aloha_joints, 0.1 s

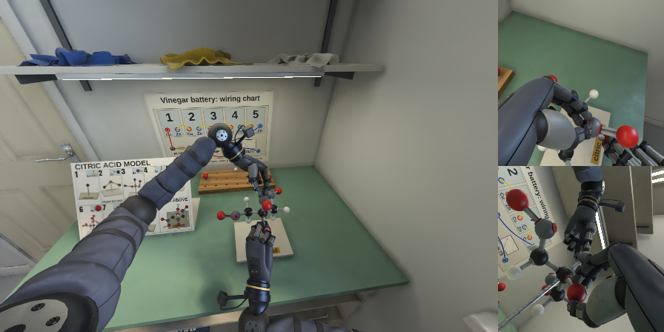R joints 41 6 -99 101 -74 -89 67, 453 110 135, 98 -5 -19, 19 39 90, 21, tips 13 24 124, 23 59 124, 5 61 124, -10 43 56, -22 42 51. L joints 59 40 -36 94 91 -91 33, 520 143 227, -49 -43 -76, -85 45 29, 4, tips 15 -37 124, 23 -56 125, 7 -55 124, -10 -40 66, -22 -39 59. Torso joints 709. Base. Head 22 33. Camera 132 33 591, 78 31 -55, 37 -93 0
[1.037, 0.697, -0.635, 1.637, 1.585, -1.594, 0.579, 0.04, 0.015, -0.037, 0.124, 0.023, -0.056, 0.125, 0.007, -0.055, 0.124, -0.010, -0.040, 0.066, -0.022, -0.039, 0.059, 0.719, 0.107, -1.729, 1.768, -1.284, -1.554, 1.177, 0.22, 0.013, 0.024, 0.124, 0.023, 0.059, 0.124, 0.005, 0.061, 0.124, -0.010, 0.043, 0.056, -0.022, 0.042, 0.051, 0.709, 0.000, 0.000, 0.000, 0.382, 0.580]

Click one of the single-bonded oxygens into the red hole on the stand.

[1.021, 0.696, -0.642, 1.649, 1.587, -1.593, 0.583, 0.07, 0.015, -0.037, 0.124, 0.024, -0.056, 0.126, 0.007, -0.062, 0.129, -0.009, -0.040, 0.066, -0.022, -0.039, 0.059, 0.729, 0.107, -1.720, 1.759, -1.281, -1.541, 1.192, 0.07, 0.017, 0.052, 0.115, 0.022, 0.052, 0.121, 0.006, 0.052, 0.120, -0.011, 0.043, 0.056, -0.022, 0.042, 0.051, 0.709, 0.000, 0.000, 0.000, 0.380, 0.580]
